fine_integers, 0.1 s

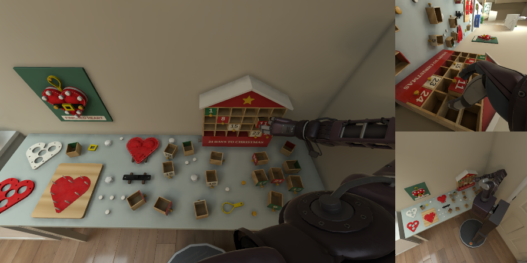R 386 -484 991, 68 -33 -66, 44 90 0, 60, tips 12 3 105, 20 76 106, 5 76 106, -8 34 55, -18 33 50. Base. Head -26 52. Camera 117 -37 1521, 56 -27 -78, -44 -90 0
38638,-48361,99104,5236,22374,-2334,6010,1248,316,10478,2009,7605,10569,549,7567,10558,-837,3365,5469,-1816,3254,4993,0,0,0,-4514,9016

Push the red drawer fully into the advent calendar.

39401,-49217,99105,5260,22016,-2436,5989,1235,330,10480,2007,7585,10571,477,7630,10560,-835,3366,5432,-1794,3259,5009,9,14,1,-4488,9007
